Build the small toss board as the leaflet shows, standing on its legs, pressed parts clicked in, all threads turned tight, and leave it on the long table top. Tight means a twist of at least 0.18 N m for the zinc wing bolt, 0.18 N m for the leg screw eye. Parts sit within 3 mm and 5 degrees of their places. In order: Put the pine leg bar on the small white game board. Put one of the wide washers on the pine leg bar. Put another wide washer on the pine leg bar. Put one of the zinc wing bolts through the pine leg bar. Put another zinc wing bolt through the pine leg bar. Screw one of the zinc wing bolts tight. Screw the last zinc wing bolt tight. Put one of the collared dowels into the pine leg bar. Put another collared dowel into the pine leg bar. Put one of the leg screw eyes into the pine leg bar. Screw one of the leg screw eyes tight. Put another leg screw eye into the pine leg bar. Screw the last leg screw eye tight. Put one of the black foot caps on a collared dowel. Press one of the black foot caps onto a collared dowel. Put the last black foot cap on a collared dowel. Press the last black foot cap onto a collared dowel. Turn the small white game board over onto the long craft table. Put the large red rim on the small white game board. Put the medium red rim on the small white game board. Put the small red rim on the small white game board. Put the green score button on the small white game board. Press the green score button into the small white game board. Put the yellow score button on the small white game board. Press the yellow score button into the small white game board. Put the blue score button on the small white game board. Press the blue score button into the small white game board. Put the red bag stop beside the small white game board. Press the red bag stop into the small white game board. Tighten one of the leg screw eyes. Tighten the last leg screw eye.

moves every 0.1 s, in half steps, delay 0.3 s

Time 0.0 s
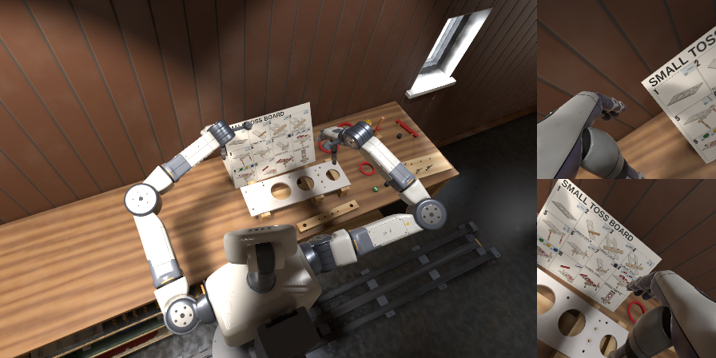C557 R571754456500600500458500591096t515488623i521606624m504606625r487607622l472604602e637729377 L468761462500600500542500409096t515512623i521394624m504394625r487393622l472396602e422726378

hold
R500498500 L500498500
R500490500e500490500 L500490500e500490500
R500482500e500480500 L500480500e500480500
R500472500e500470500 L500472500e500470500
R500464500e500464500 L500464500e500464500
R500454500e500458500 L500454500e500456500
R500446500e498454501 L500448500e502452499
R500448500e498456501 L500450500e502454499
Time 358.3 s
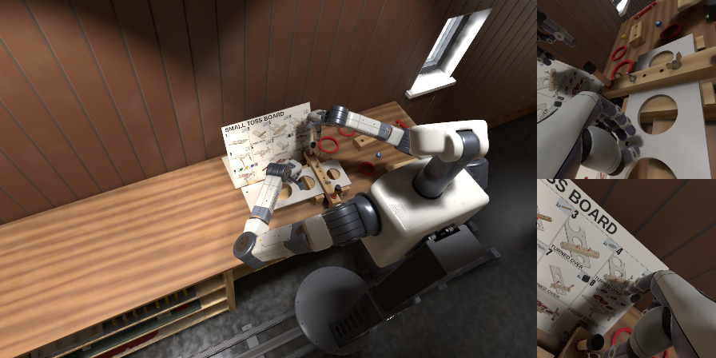C557 R566780503502600504458498591087t515495625i522599626m505596627r489558613l478545594e655754471 L546811460507599510442512420014t515468624i521439626m504439625r487438622l473436609e503766359

Rl500508496
Rl500505498
R504500499500498500500t500513501i500494500m500491500r500493499l500496502 L496498498502502499500t500508500i500491499m500492500r500492500l500492500
R521502498500488500500t500516501i500491500m500487500r500489500l501492504 L483488492509508489500t500509500m500491500r500491500l500491500
R539504498498476501500t500515501i500490500m500487501r500489500 L467478483516514477500t500507500i500492500e483482461
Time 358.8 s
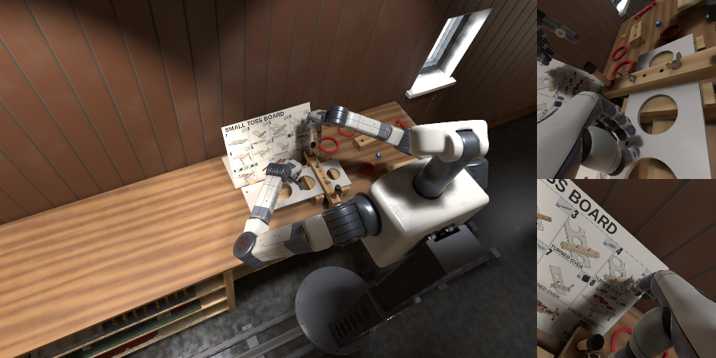C557 R566780503502600504458498591096t515488623i521602626m504606625r488606622l472604603e655754471 L546811460507599510442512420014t515468624i521439626m504439625r487438622l473436609e504766359

R560504496498466501500t500512500i500491499m500488500r500489500l500495502 L449466474524522467500e501498447
R573504495497458499500t500513500i500490500m500488500r500489500l500490503 L440460470531526460500e523520451
R587506493497452499500t500513500i500489500m500488500r500489500l500480503 L427454466537530451500e531528470
R597508494496446501500t500511500i500488500m500488500r500489500l500482502 L421450464541534446500e526526502
R604508494497440502500t500509500i500488500m500488500r500488500l500487500 L414444464545538441500
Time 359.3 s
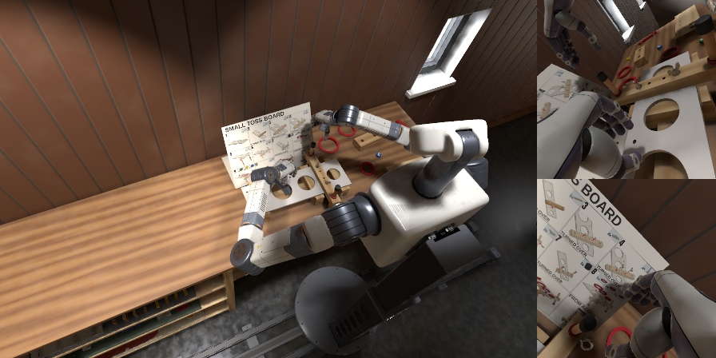C557 R575780502501600503442498581065t515508624i521589625m504589625r488591622l472595607e666754472 L539805456525595520436532430031t515476624i521430626m504430625r487429622l473427609e502764352

R607508494497438502500t500499500i500499500m500499500r500492500l500498500 L412444462547540440500
R601508493496444512500t501507498i500496499m500498499r500493500l500498500 L429452468541534449500
R594508493497450528500t500501500m500499500 L450468478528526462500
R587506493498458540500t501509498i500492499m500495499 L472482487516516477500
R580506498499466546500t500499501i500498501m500496501 L491492494
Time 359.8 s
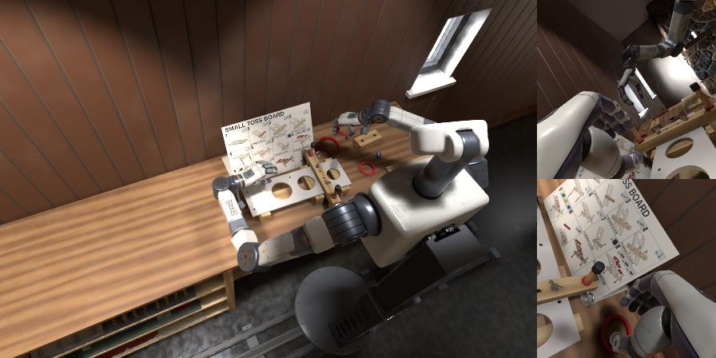C557 R600782500499600501410499544040t515520624i521575626m504575625r488574622l472575609e698748469 L520790447572559536449581471032t515477624i521430626m504430625r487429622l473427609e507770354

R572506500499470549500t500505499i500498500m500499500e566500437 L501498497
R570508501497470550500t500498500i500501500e537540430
R572510500498468552500t500498501m499500500e512566432
R577512500498466554500m500499500
R578514499497464557500 L500502500500502500500
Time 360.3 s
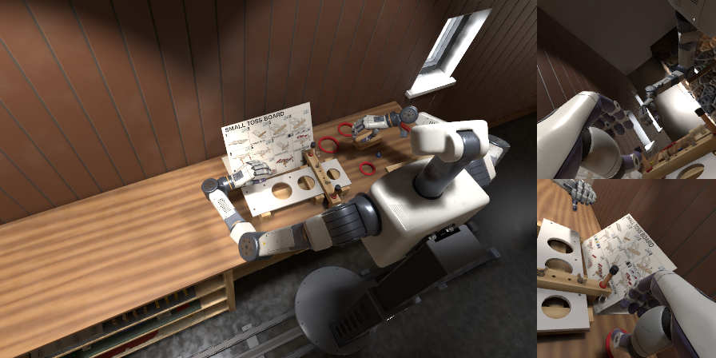C557 R619783498464593495407465512028t515526624i521569625m504571625r488571622l472573609e723741454 L515786445583545534458589484032t515477624i521430626m504430625r487429622l473427609e507769364

R578512499498464559500
R574514499497466557500 L501500502
R557512499498472544500
R537508497498478530500
R519504497
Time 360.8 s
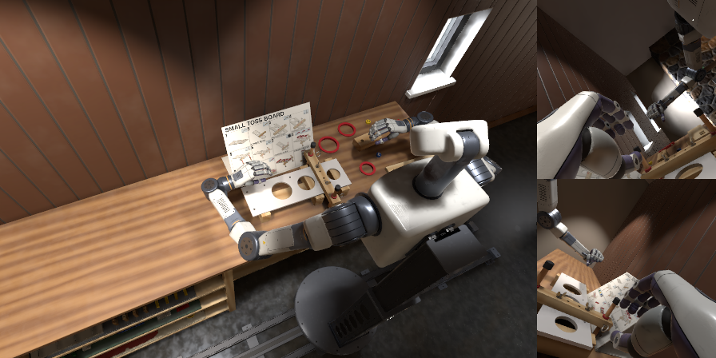C557 R637785497428566479435425487032t515523625i521570625m504570625r488571622l472573609e721756442 L515786445583545533458589484032t515477624i521430626m504430625r487429622l473427609e507769364

R505504497498494504500
R501502497
hold
R500500500500500500500
B500504500
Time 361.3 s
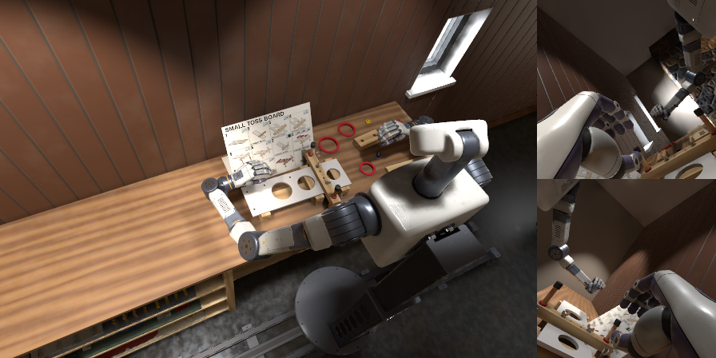C557 R644785497420552469452414481032t515523625i521570625m504570625r488571622l472573609e713762445 L515786445583545533458589484032t515477624i521430626m504430625r487429622l473427609e507769364

B499516500
B499532500
B500544500
B500551501
B500550501
B499542500
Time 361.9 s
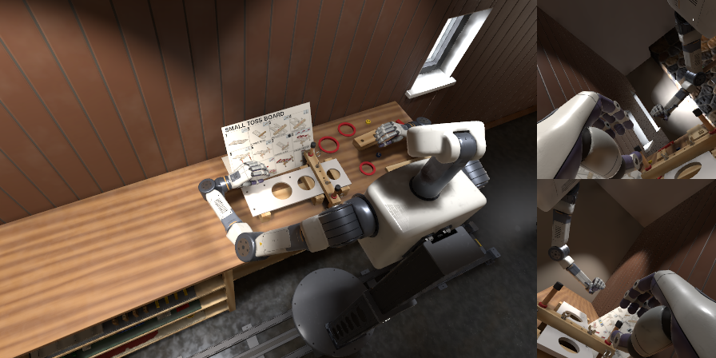C557 R639786494420551469453414481032t515523625i521570625m504570625r488571622l472573609e707762442 L511786443583545533458589484032t515477624i521430626m504430625r487429622l473427609e501769361

B499527500
B500511500
L509498503498500501500
hold
hold
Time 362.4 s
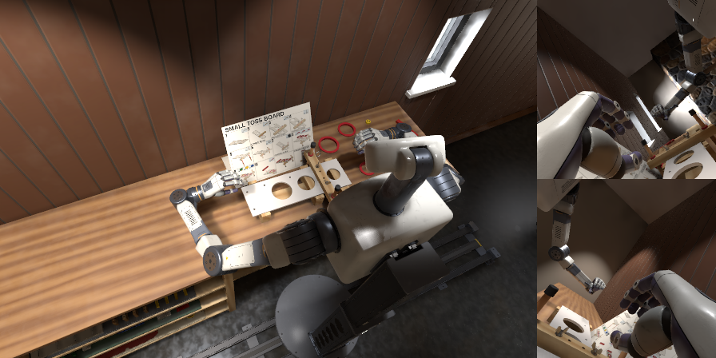C557 R615785483421552469452415480032t515523625i521570625m504570625r488571622l472573609e685762432 L486786431583544534459590484032t515477624i521430626m504430625r487429622l473427609e480769351

hold
hold
hold
hold
hold
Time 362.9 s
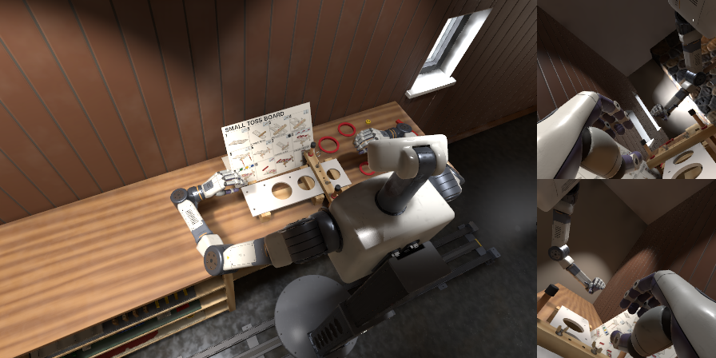C557 R616785484420552469452414481032t515523625i521570625m504570625r488571622l472573609e685762432 L488786432583545533458589483032t515477624i521430626m504430625r487429622l473427609e480769351

R500504500 L500504500
R499514498e500514500 L499514498e500514500
R499528498e500530500 L500528500e500530500
R500542500e500542500 L501544502e500542500
R501554502e496546501 L501554502e502544503
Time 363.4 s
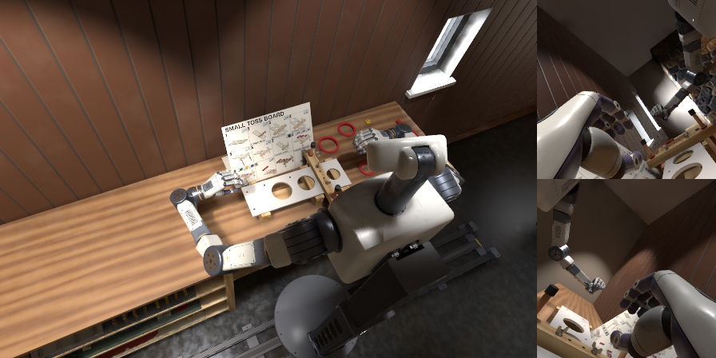C557 R616786484420552469452414481032t515523625i521570625m504570625r488571622l472573609e685762432 L487786432583545533458589483032t515477624i521430626m504430625r487429622l473427609e480769351

R501552502e496546501 L500550500e502544503
R500546500e498544501 L500546500e501544502
R500542500e500542500 L499542498e500544500
R500542500e500542500 L500542500e500542500
R500540500e500542500 L500540500e500542500
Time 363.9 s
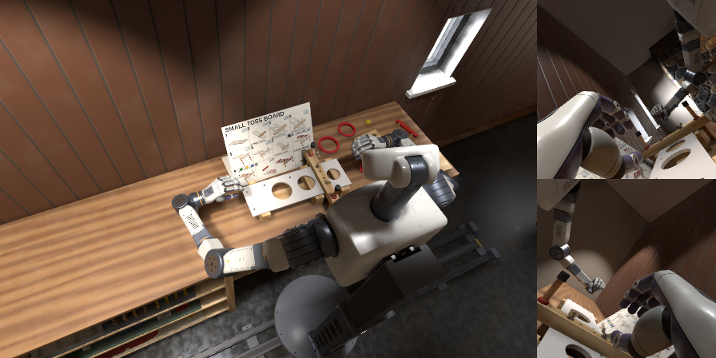C557 R616797484420552469452414481032t515523625i521570625m504570625r488571622l472573609e684772432 L487797432583545533458589483032t515477624i521430626m504430625r487429622l473427609e480779351

R500540500e500542500 L500542500e500542500
R500540500e502542499 L500540500e499542498
R500542500e501542502 L500542500e499542498
R500538500e503542501 L500538500e499542498
R500528500e506536498 L500528500e497538495
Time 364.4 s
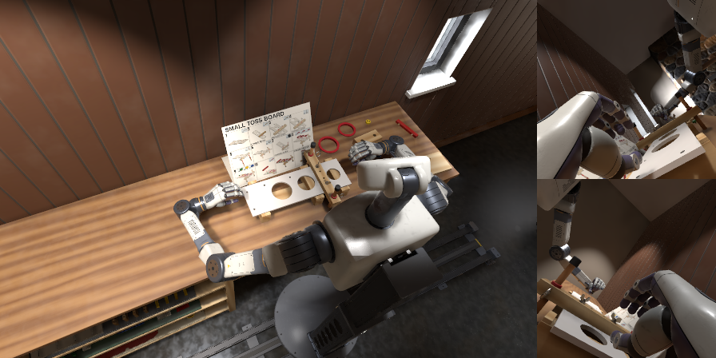C557 R616807484420552469452414481032t515523625i521570625m504570625r488571622l472573609e684783432 L487808432583545533458589483032t515477624i521430626m504430625r487429622l473427609e480790352

Le498522497
hold
hold
R500502500
hold
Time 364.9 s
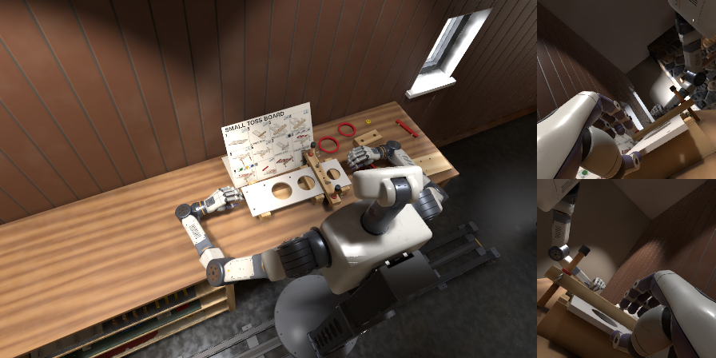C557 R616815484420552469452414481032t515523625i521570625m504570625r488571622l472573609e685792432 L487816432583545533458589483032t515477624i521430626m504430625r487429622l473427609e479799351

hold
R498504501 L504504502
R496508501 L513508506
R492510503500498500500 L527516511
R492512503 L540522517500498500500
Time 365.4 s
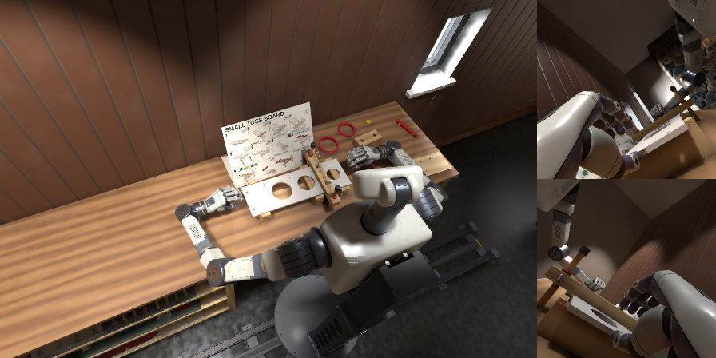C557 R616815484420552469452414481032t515523625i521570625m504570625r488571622l472573609e685792432 L487816432583545533458589483032t515477624i521430626m504430625r487429622l473427609e480799351

R495508503 L541524518
L537522516
L527516511
L517510508
L509504503
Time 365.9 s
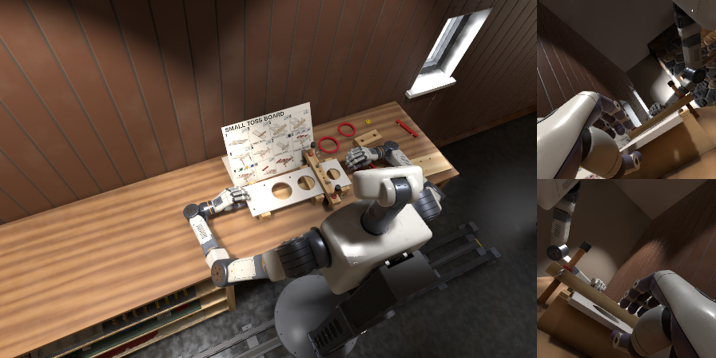C557 R615817484421552468452414480032t515523625i521570625m504570625r488571622l472573609e683793433 L495821435583545534458589483032t515477624i521430626m504430625r487429622l473427609e483802351

L503502501
hold
Lt500494500i500506500m500505500r500506500l500504500
R500502500
Li500506500m500505500r500506500l500505500
Lt500496500i500506500m500505500r500506500l500505500
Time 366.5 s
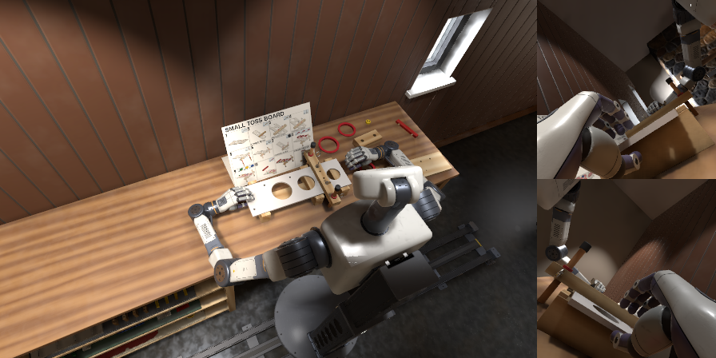C557 R615817484421552468452414480032t515523625i521570625m504570625r488571622l472573609e683793433 L499823436583545534458589483032t515477624i521430626m504430625r487429622l473427609e485804352

Lt500496500i500506500m500505500r500506500l500505500
Lt500496500i500506500m500505500r500506500l500505500
Lt500496500i500507500m500505500r500506500l500506500
Lt500496500i500502499m500505500r500506500l500506500
Lt500501500m500505500r500506500l500506500
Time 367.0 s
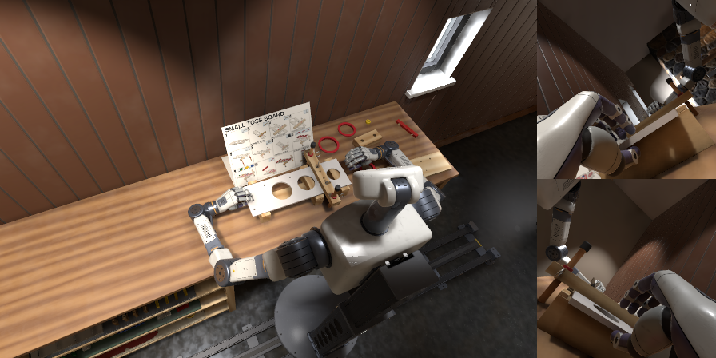C557 R615818484421552468452414480032t515523625i521570625m504570625r488571622l472573609e683793433 L499823437583545534458589483015t515469624i521439626m504438625r487439622l473435609e485804352

Lt500493498i499507498m500501499r500502499l500506500
Lt502483494i499511497m500503498r501504498
L500504500500500500500t503474489i499515495m500505496r501505498
Lt503474489m500506497
L500502500t502475490i499515494r501505498l500501500
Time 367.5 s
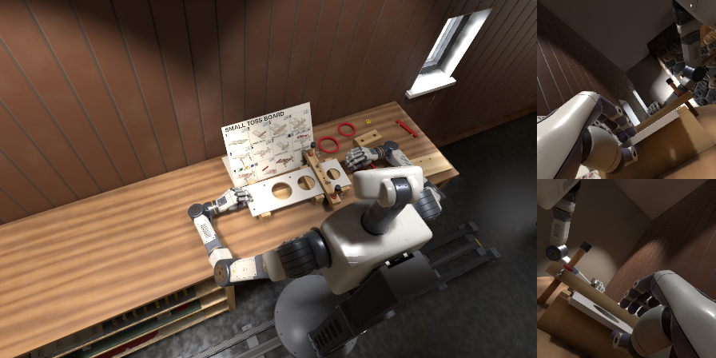C557 R615818484421552468452414480032t515523625i521570625m504570625r488571622l472573609e683793434 L499822436583545534459589483010t515468625i521443625m504443626r487445623l472444610e485804352

Lt502476490
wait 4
R500498500
R499498498
hold
hold
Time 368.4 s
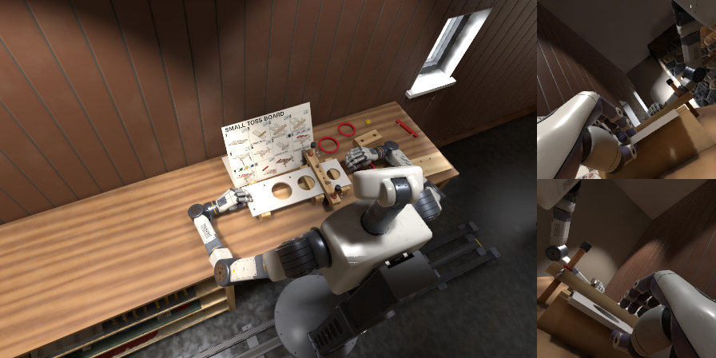C557 R615818484421552468452414480032t515523625i521570625m504570625r488571622l472573609e683793434 L499822436583544534459590484007t515465624i521443626m504442625r488445622l472447610e486804352

hold
R500502500 L503502501
R497502499 L505502504
R494504499 L511502505
R492506496 L514502507
R489508495 L514502507
R488510496 L513502506
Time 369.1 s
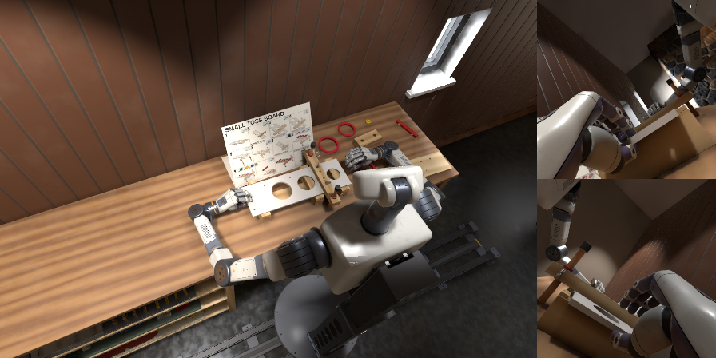C557 R614818484421552468452414480032t515523625i521570625m504570625r488571622l472573609e683793433 L499822437583544535459590484007t515465624i521444626m504443625r488445622l472447610e486804352

R485512496
R481514493
R480514492
R483514492
R488510496
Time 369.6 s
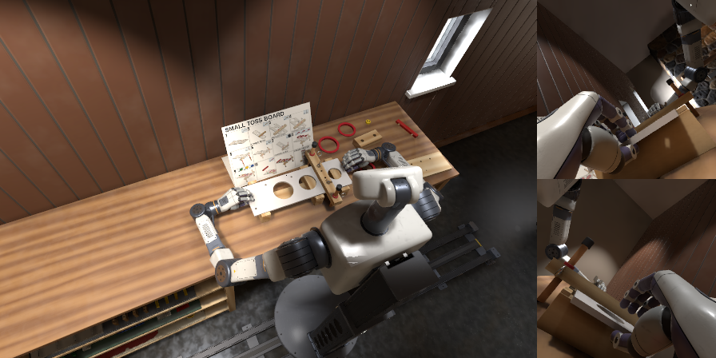C557 R611819483421552468452414480032t515523625i521570625m504570625r488571622l472573609e681794433 L500822437583544535459590484007t515465624i521444626m504443625r488445622l472447610e486804352

R492506498
hold
R500502500
Rt500506499i500497500m500495500r500494500l500495500
hold
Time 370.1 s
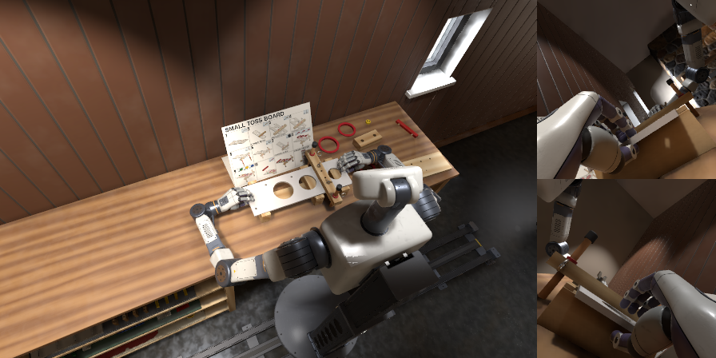C557 R607822481421552468452414480032t515523625i521570625m504570625r488571622l472573609e679796432 L500822437583544535459590484007t515465624i521444626m504443625r488445622l472447610e486804352

Rt500506500i500497501m500495500r500494500l500495500
Ri500497500m500495500r500494500l501495500
Rt500503500i500496500m500495500r500494500l501495500
Rt500504500i500494500m500495500r500494500l500495500
Rt500505500m500495500r500494500l500495500
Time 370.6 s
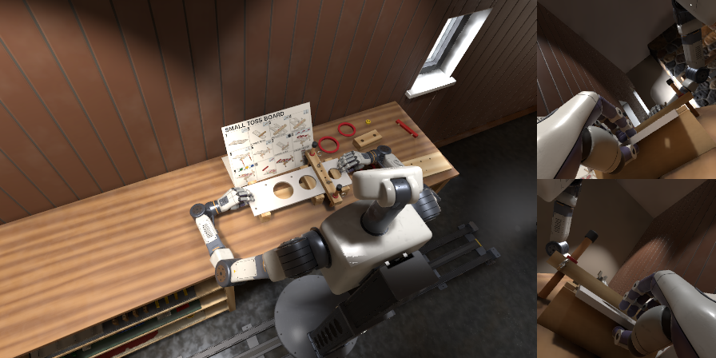C557 R607822481421552468452414480022t515529624i521567626m504565625r488565622l472568609e679796432 L500822437583544535459590484007t515465624i521444626m504443625r488445622l472447610e486804352

Ri500495500m500495500r500494500l500495500
Rt500499500i500494500m499500500r500494499l500495500
Ri500494500r500499499l500495500
Rt500503499i500498500m500498499r500498499l500496500
Rt501514497i500496498m501495499r500498499l500497500
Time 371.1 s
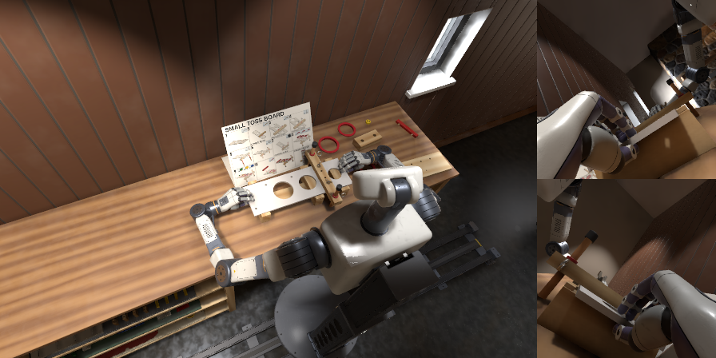C557 R607822481420552468452414480012t515532625i521560626m504559626r488556623l472560609e679796432 L500822437583544535459590484007t515465624i521444626m504443625r488445622l472447610e486804352

Rt502523493i499491496m501493498
Rt503528489i499487494m500492496r501496498
Rm500491496
Rt502526489
hold
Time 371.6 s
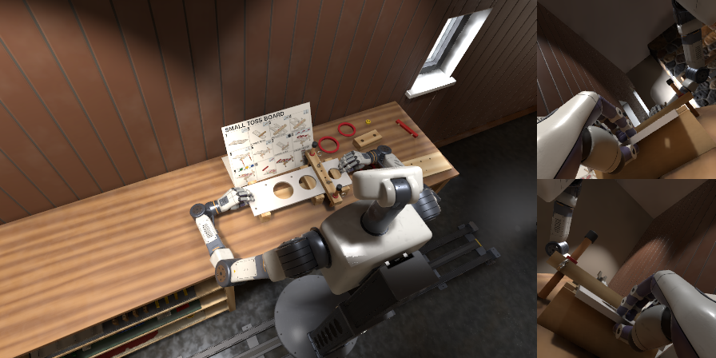C557 R607822481420551468453414480009t516534625i521557625m504559626r487556622l472555609e679796432 L500822437583544535459590484007t515465624i521444626m504443625r488445622l472447610e486804352

Ri499489496
hold
Lm500505498r500506497
R500498500 L505498504
R500494500 L505494504
R500482500 L506484501i499513495r501505498
R501466497m501491496r500498499 L504468499e489494483
R502444492e534478494 L506446494
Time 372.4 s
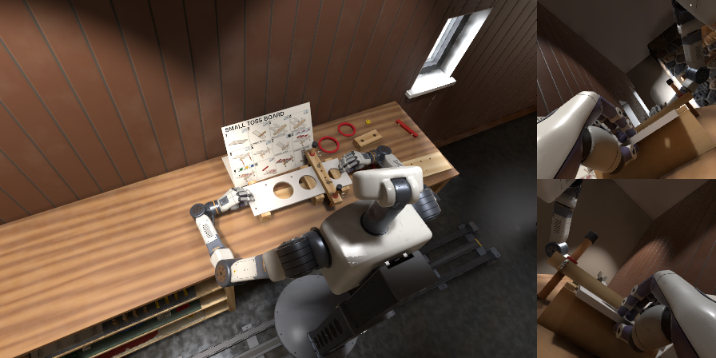C557 R607822481420551468453414480008t515534624i520557625m503559626r488556622l472554609e679796432 L501822437583544534459590484007t515466624i521444626m504443625r487445622l472447610e486804352

R503420483e546472489 L509422484
R507404478e542482480 L513404480
R511394476e541482478 L513394477
R507396478498500497500r500501501e532482483 L511396481497500499500t501475490i500514495m501503499r500501499
R503402486491498494500e520484494 L509404484491500497500
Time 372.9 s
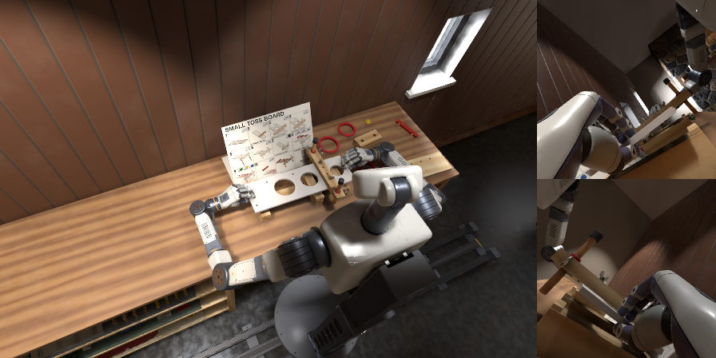C557 R608812480420551468453414481008t516534624i520557625m504557625r488554621l472554609e685793430 L501812436583544534459590483007t515466624i520444626m504444624r487448621l472447610e484803347

R499412496484498494500e512484507 L505414489484498494500
R497418502480498492500r500497499e502488513 L506422494480498492500
R496424505478496488500e496490519 L505426497477498491500
R496426505475496488500e495486522 L503426498476498489500
R496426505475498488500e493490522 L502426496476498489500r501500500
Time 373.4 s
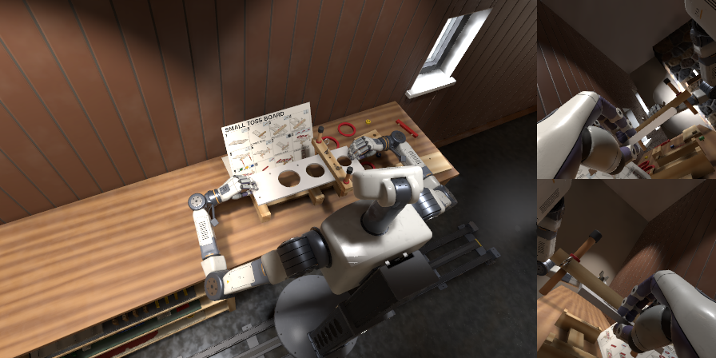C557 R610788476422551464451414486008t516534624i520557625m504558625r488555622l472554609e692789427 L503788431584544532461589478007t515466624i521444626m505444625r487447620l472447610e478799339

R496426505476498489500e494486523 L502428496475498490500
R496430505475498488500e496482527 L502430496475498490500
R496436505471496485500e495484525 L502436496472498490500e484482498
R496452505465496483500e496486519 L502452499464500485500e490488499
R496472505454498478500e498492511 L501472502455500479500e487482494
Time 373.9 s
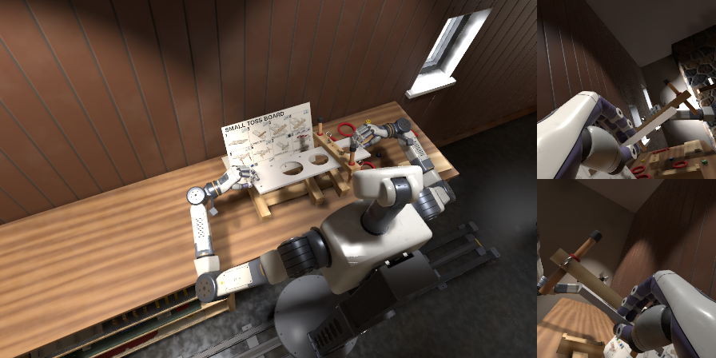C557 R609769477427549452443418502008t516534624i520557625m504557625r488554621l472554609e690787432 L504769430587542524470586458007t515466624i521444626m505444625r488447620l472447610e472792335

R495490503446500473500e501494504 L499490503446500476500e491486489
R497498502442500471500 L501500502442502474500e491486487
R498502501441498469500 L501504502441502472500
R498504501440498470500e509490499 L501506502439502473500e485476484
R498506501441498472500 L501506502440502475500e490482488
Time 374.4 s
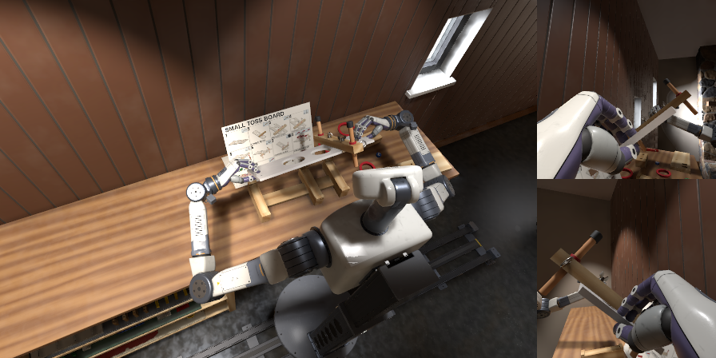C557 R609759478435539435431433529008t516534624i520557625m504557625r488553621l472554609e690784436 L504759430593534512484569430007t515466624i521444626m505444625r488447620l472447610e469788334

R497506499441498472500e513488498 L501506502442502474500
R499506498441498469500e509492496 L501506502441502472500
R499504498440498470500 L502506499441502472500r499499500e488476489
R498504497441498472500t501526490m501491496 L502504499441504472500
R499506496441498472500e514488496 L503506498441504472500r500501500
